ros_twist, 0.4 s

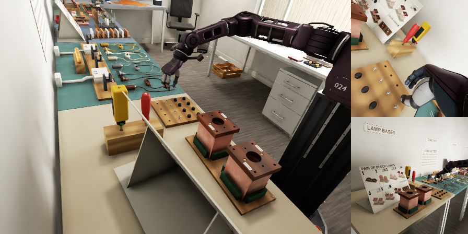R 464 -509 112, -1 0 -100, 99 14 -1, 22, tips 13 22 104, 20 57 105, 6 56 105, -8 34 55, -18 33 50. Base. Camera 957 131 519, -53 -63 -57, -80 59 10

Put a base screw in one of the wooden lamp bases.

twist: {linear: {x: -0.011, y: -0.054, z: -0.107}, angular: {x: 0.00, y: -0.01, z: 0.04}}
gripper: {position: 0.022}
thumb: {thumb_x: 0.000, thumb_y: 0.000, thumb_z: 0.000}
index: {index_x: 0.000, index_y: 0.000, index_z: 0.000}
middle: {middle_x: 0.000, middle_y: 0.000, middle_z: 0.000}
ring: {ring_x: 0.000, ring_y: 0.000, ring_z: 0.000}
little: {little_x: 0.000, little_y: 0.000, little_z: 0.000}
cmd_vel: {linear: {x: 0.000, y: 0.000}, angular: {z: 0.000}}
